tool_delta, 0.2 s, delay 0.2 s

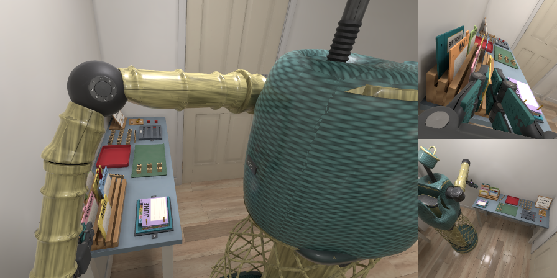R -344 636 453, -17 25 95, 97 -11 20, 8. Base. Camera 1596, 4 50 87, 100 -8 0

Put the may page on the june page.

R507432509505508498501 B500500500
